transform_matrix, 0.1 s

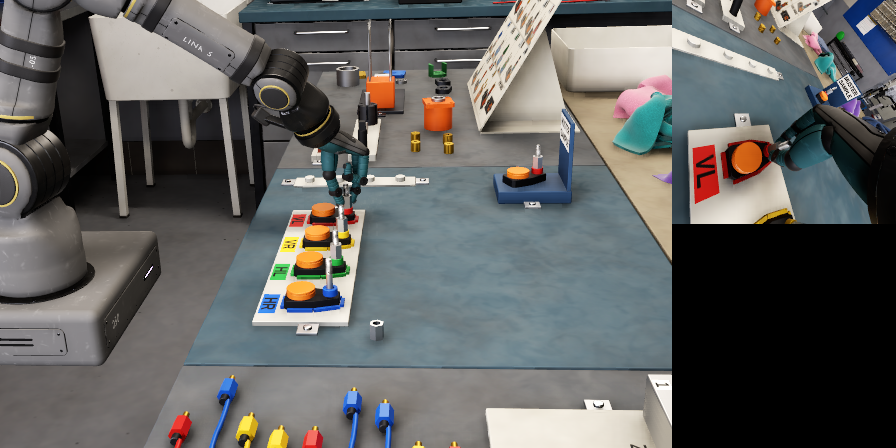R 477 134 42, -1 0 -100, 78 62 -1, 3, tips 13 28 104, 13 49 105, 6 38 52. Base. Camera 574 -1055 469, -9 93 -37, 100 8 -4
matrix: -0.621 0.783 -0.005 0.477 0.783 0.621 -0.003 0.134 0.000 -0.006 -1.000 0.042; gripper: 0.003; thumb: 0.013 0.028 0.104; index: 0.013 0.049 0.105; middle: 0.006 0.038 0.052
base: 0.000 0.000 0.000

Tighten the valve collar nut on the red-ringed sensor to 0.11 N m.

matrix: -0.340 0.941 -0.002 0.477 0.941 0.340 -0.001 0.134 -0.001 -0.002 -1.000 0.041; gripper: 0.000; thumb: 0.015 0.044 0.099; index: 0.015 0.034 0.099; middle: 0.006 0.038 0.053
